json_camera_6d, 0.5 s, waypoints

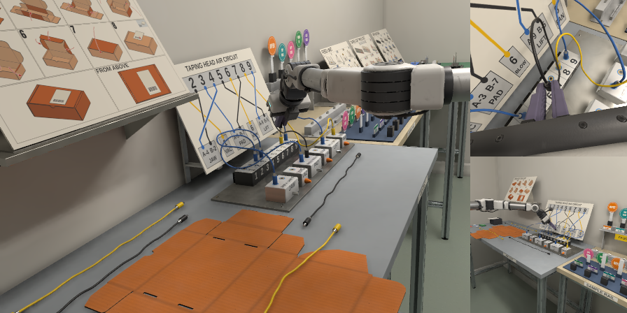R 138 -104 1334, -12 47 88, 96 -16 22, 10. Base. Camera 458, -9 -95 -30
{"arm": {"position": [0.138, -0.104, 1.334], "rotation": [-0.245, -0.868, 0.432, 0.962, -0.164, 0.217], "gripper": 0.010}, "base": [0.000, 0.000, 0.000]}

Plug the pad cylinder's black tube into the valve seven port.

{"arm": {"position": [0.131, -0.092, 1.365], "rotation": [-0.246, -0.874, 0.419, 0.962, -0.167, 0.216], "gripper": 0.000}, "base": [0.000, 0.000, 0.000]}
